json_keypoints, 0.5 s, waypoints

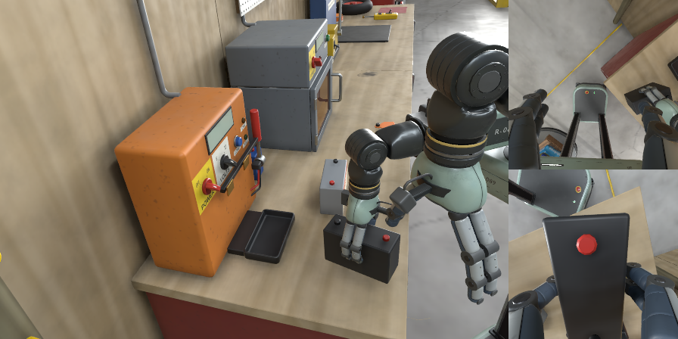R 475 -254 102, 0 0 -100, 89 46 0, 59, tips 0 -40 145, 12 36 147, -12 36 147. L 558 -18 336, 0 0 -100, 0 -100 0, 126, tips 0 75 145, 12 -74 147, -12 -74 147. Camera 896 229 730, -31 -78 -55, -89 44 -11
{"right": {"points": [475.3, -254.3, 221.6, 440.2, -271.7, 101.5, 510.2, -235.8, 101.6], "thumb": [0.0, -40.1, 145.3], "index": [11.5, 35.6, 146.7], "middle": [-11.5, 35.7, 146.9]}, "left": {"points": [558.6, -18.4, 455.8, 558.5, -91.3, 335.7, 558.4, 54.8, 335.8], "thumb": [0.0, 75.2, 145.4], "index": [11.5, -74.1, 146.5], "middle": [-11.5, -74.1, 146.5]}}

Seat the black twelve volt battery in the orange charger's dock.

{"right": {"points": [527.2, -354.0, 233.3, 495.3, -349.7, 113.4, 558.6, -357.5, 113.3], "thumb": [0.0, -10.2, 137.3], "index": [11.5, 10.2, 140.3], "middle": [-11.5, 10.3, 140.3]}, "left": {"points": [558.3, -18.7, 455.3, 558.3, -91.7, 335.3, 558.2, 54.4, 335.4]}}
